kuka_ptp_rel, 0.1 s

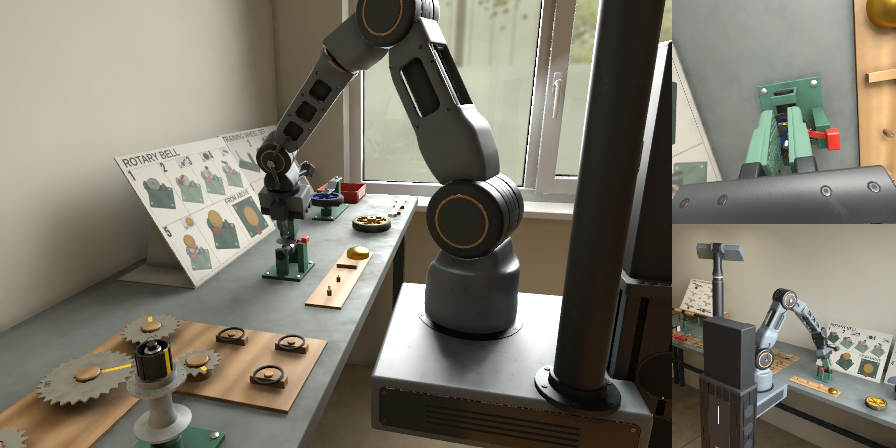R joints 21 19 118 148 -37 95, 449 -209 916, 6 -36 -93, -100 1 -6, 11. Torso joints 462. Base. Camera 93 678 1206, 26 -92 -28, -96 -27 -2

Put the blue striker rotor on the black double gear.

GRIP(26.2)
